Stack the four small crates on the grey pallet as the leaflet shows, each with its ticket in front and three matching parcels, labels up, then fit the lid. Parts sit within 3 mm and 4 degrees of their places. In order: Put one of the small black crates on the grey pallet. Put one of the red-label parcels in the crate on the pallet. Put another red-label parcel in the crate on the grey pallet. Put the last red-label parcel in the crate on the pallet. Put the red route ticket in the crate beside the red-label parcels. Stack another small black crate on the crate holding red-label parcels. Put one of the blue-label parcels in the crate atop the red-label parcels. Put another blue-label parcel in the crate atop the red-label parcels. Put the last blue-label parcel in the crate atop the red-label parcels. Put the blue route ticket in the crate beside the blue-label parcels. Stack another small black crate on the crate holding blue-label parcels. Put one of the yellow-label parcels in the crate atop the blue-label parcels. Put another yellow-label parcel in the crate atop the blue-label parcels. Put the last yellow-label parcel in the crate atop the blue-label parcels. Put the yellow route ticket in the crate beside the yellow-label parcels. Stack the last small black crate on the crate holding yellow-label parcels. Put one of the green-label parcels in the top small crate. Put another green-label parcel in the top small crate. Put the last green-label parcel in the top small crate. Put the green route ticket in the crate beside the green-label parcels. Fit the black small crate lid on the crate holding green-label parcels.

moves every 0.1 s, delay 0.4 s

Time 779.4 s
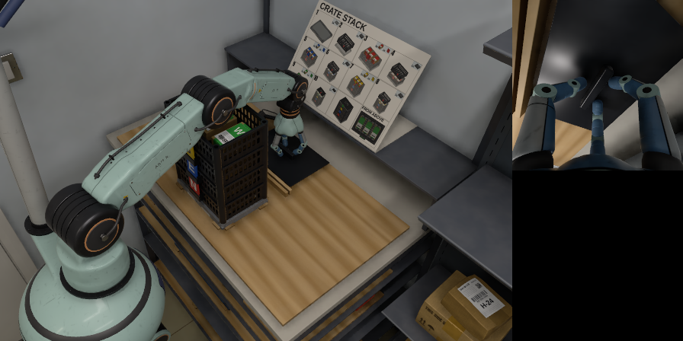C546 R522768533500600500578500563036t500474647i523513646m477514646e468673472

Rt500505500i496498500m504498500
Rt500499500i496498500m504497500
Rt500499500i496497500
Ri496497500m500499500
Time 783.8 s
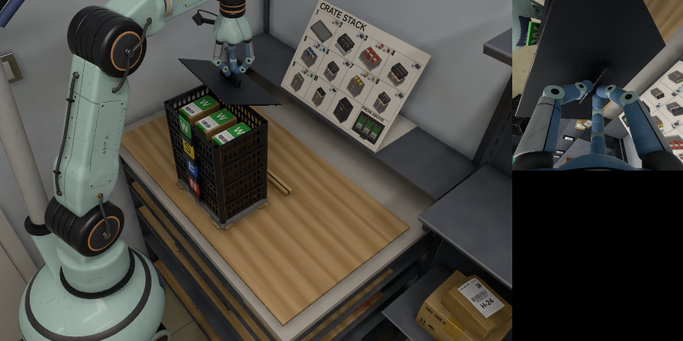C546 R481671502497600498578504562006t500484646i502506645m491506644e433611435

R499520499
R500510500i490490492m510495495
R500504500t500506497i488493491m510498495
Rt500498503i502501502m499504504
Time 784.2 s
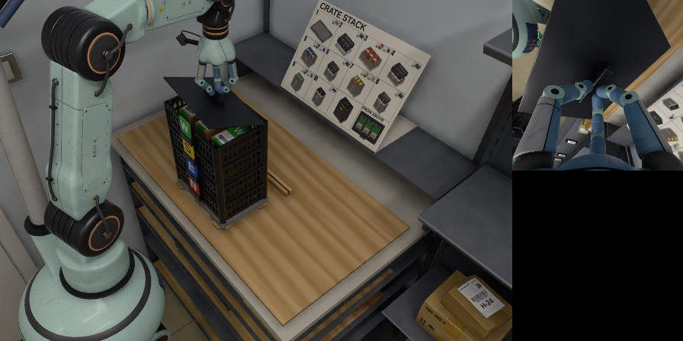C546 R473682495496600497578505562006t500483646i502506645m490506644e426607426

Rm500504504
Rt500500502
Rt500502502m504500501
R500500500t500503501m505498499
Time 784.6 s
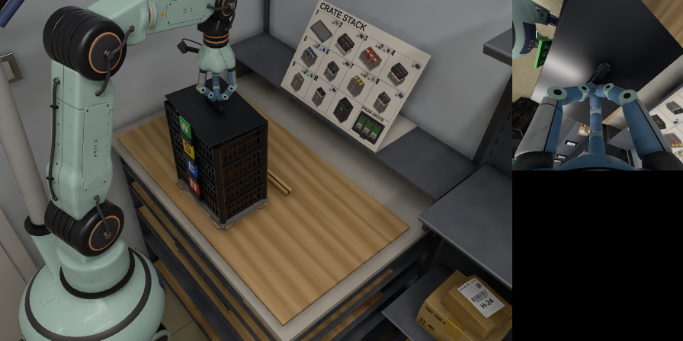C546 R472686495496600497578505562000t500490643i502501644m491501643e426608427

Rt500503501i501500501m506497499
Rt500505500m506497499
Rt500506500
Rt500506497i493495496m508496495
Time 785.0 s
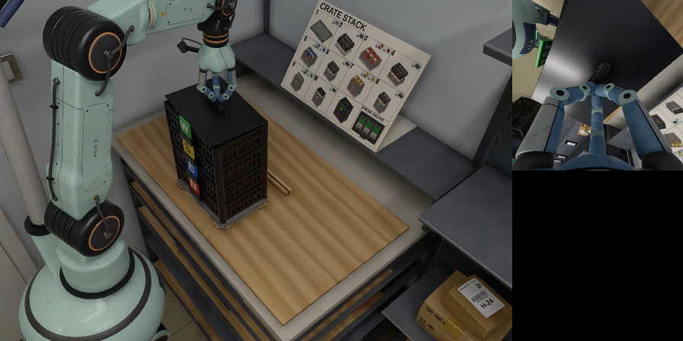C546 R472686495496600497578505562001t500490646i504503646m490505648e426608427

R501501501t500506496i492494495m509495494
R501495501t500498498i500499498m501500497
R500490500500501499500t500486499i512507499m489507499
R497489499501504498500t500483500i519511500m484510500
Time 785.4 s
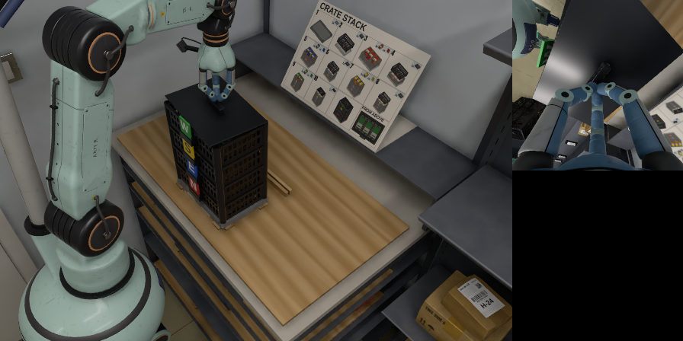C546 R472685495496600497578505562000t500492648i505504647m492504648e426608427

R496493498502506497500t500483500m485509500
R496498498502506497500
R497502499502504498500t500496500
R499502500501502499500i502501500
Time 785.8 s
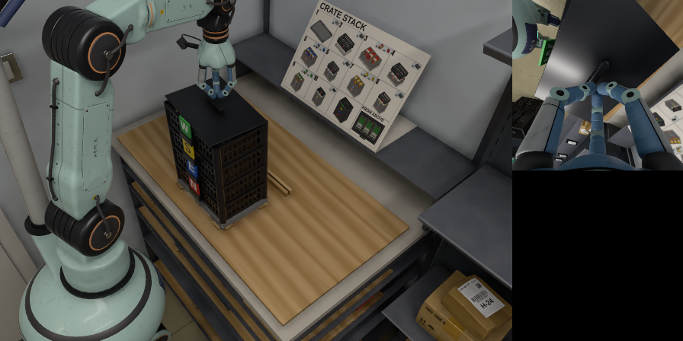C546 R472683495496600497579504561009t500485646i509506646m489506646e426607426

hold
R500500500
hold
hold
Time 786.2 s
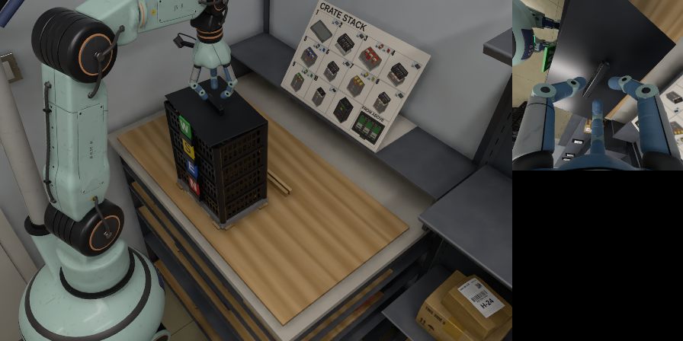C546 R471682495500600500583500556038t500472646i523514647m477513646e423606423

R501504498
R502509497
R502515497
R501518499
R500515500
R500510500
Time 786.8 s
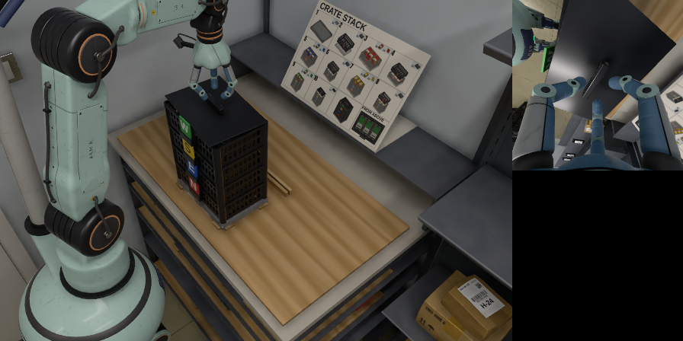C546 R471683495500600500583500555039t500472647i524514647m476513646e423606423

hold
R500501500
hold
hold
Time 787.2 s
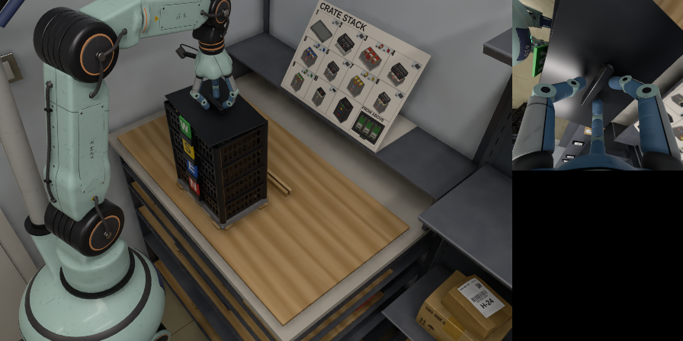C546 R472689494500600500583500555039t500472647i524514647m476513646e424606423

Rt500505500i495497500m504498500
hold
Rt500505500
Rt500505500i495497500m504498500
Rt500505500i495497500m504498500
Rt500505500i495497500
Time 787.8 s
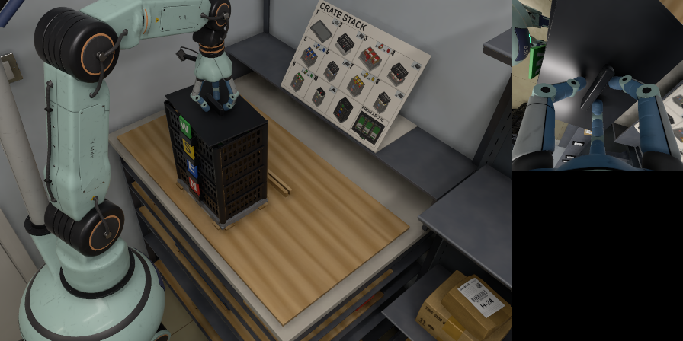C546 R472690494500600500583500555038t500473647i523514647m477513646e424606424

Rt500505500i495497499m504498500
Rt500501500i495497499m504498500
Ri495496499m504498500
Rt500499500m499500500
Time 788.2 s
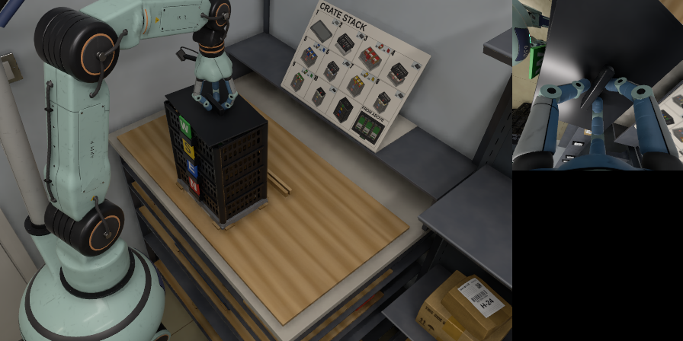C546 R472690494500600500583500555025t500480647i517510647m482511646e424606424

Ri495496500
Ri495496500
Rt500501499i495496499m499500500
Ri494495499
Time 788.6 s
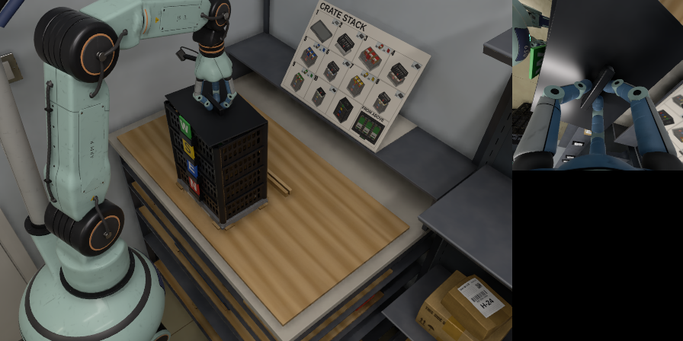C546 R472690494500600500583500555018t500481647i513509647m485509647e424606424

Rt500503499i497497498m501500500
Rt500508497i492494495m507496497
Rt500513495i486490490m513493493
Rt500515493i483488488m515491491
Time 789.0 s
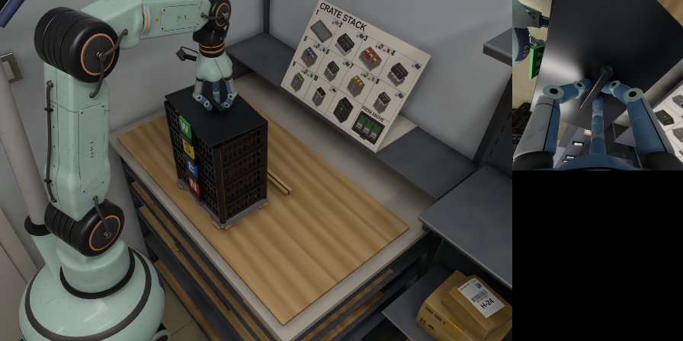C546 R472690494500600500583500555018t500480647i510507648m484510647e424606424

R500498500i486488489m511493493
R500495500t500515493i488488491m507493496
R500491500i489487491
R500486499i490487491m506494496
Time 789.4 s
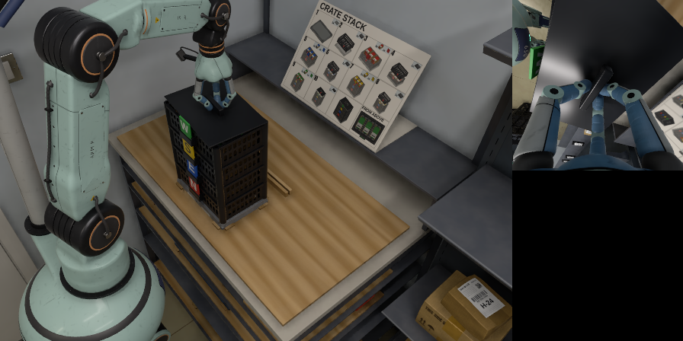C546 R472691494500600500583500555009t500481647i505507646m490507644e424606424

R500480499
R500475499
R500477501499499501500
R501485502499497502500i491486491m506494496
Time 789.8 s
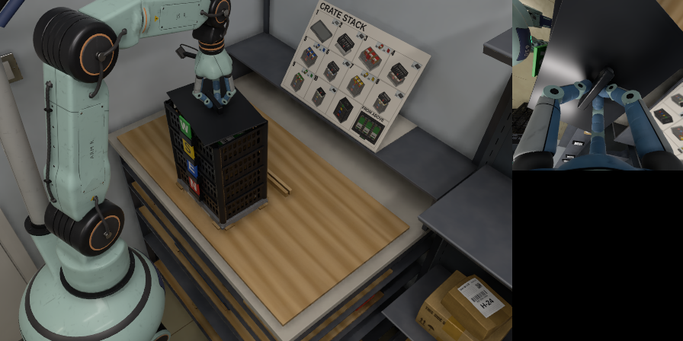C546 R472688494500600500583500555008t500482647i503506645m491506643e424606423

R502493503498495503500
R502500504497495503500
R502508504498495502500i491485492m505493497
R501516502499497501500
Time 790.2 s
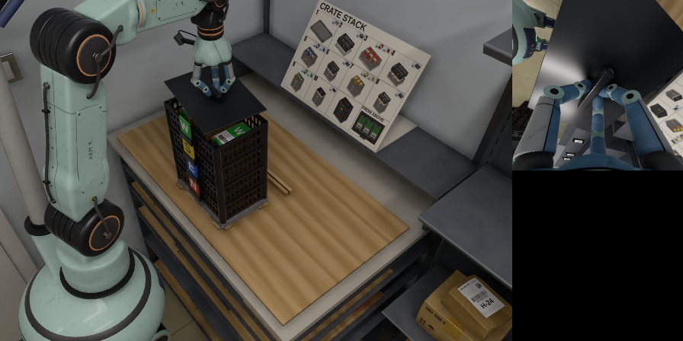C546 R472679494499600500583501556008t500482647i503506645m491506643e423606422

R500519500
R500515500
R500510499t500516492i492485491
hold
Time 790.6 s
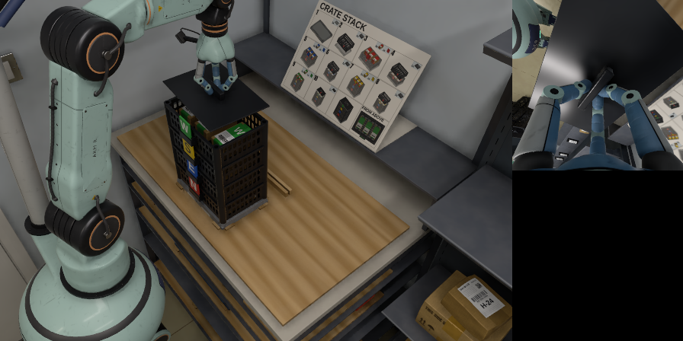C546 R472680495496600497578505562008t500481647i504506645m491506643e425607426

hold
R500499500i493484491m504494497
hold
hold
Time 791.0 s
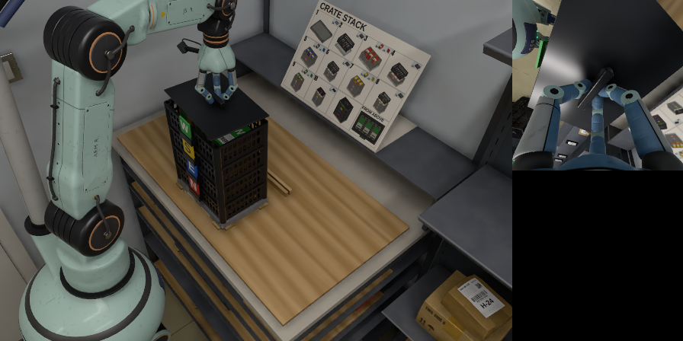C546 R472686495496600496578506562008t500481647i503506646m491505644e426608427

R499500500500498500500
R499502500500495499500
R499503500500495498500i494484492m503495498
R499504500500497499500
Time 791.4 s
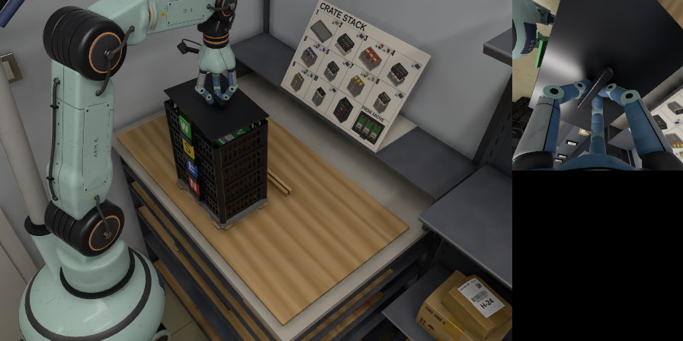C546 R472686495496600496578506562008t500481647i504505646m491505644e426608427

R499505499
R499506499
R499505500
R499505500
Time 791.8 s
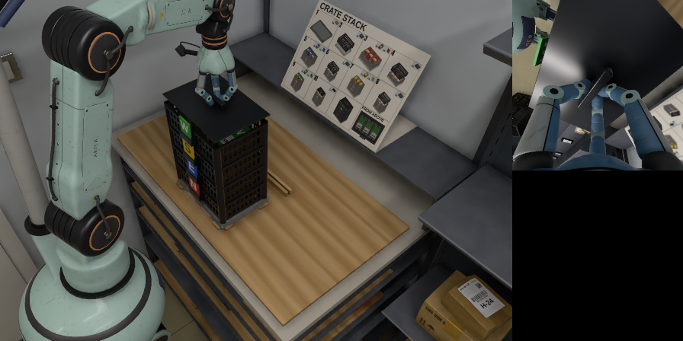C546 R472687495498600496575504566008t500481647i504505646m491505644e426607426

R500505500
R500505500t500517491m502494498
R500506500
R500500500
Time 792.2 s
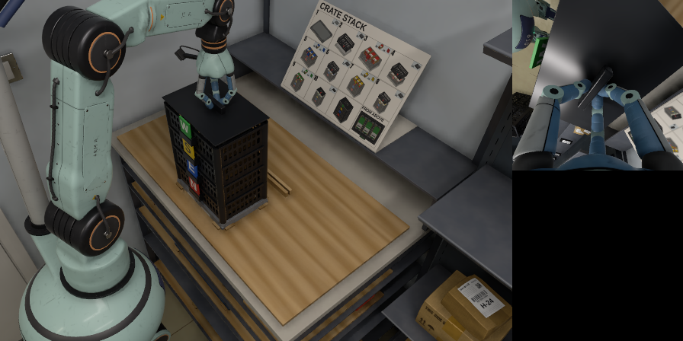C546 R472690495497600496574504567008t500481647i504505646m491505644e426607427

hold
hold
hold
hold
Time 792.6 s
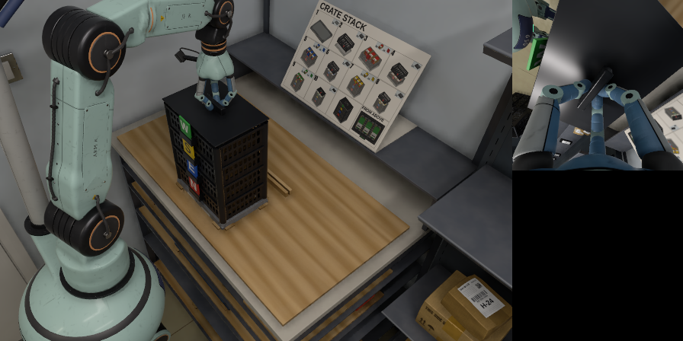C546 R472691495498600496574504567008t500481647i503505645m491505644e426608427

hold
R500496500t500518491m501494498
R500494499
R500495499
hold
R500499501
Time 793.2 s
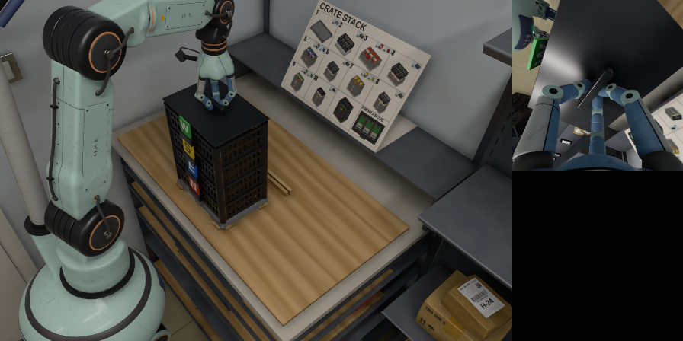C546 R472691495497600496574504567008t500481647i504505645m490505644e426608427

hold
hold
hold
R501500499
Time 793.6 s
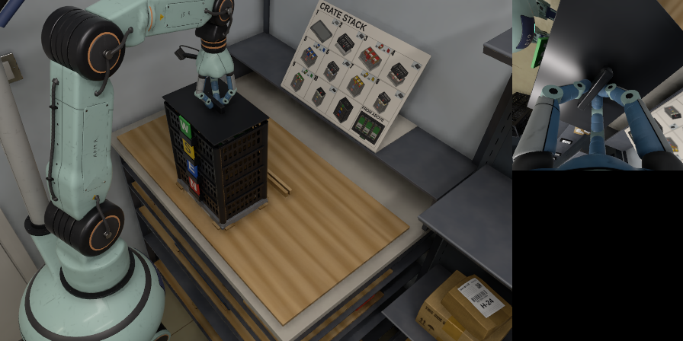C546 R472689494497600496574504567008t500481647i503505645m490505644e426607426

R501502498
R501504498
R500505499
R500505500
R500505500i495485493m501494498
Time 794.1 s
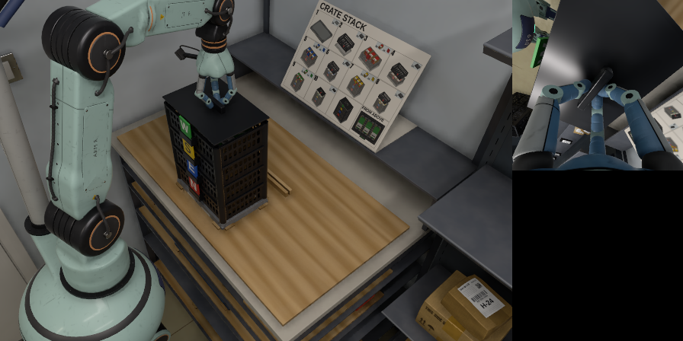C546 R472689494497600496574504567008t500481647i503505645m490505644e426607426

R500504500
R500502500
hold
hold
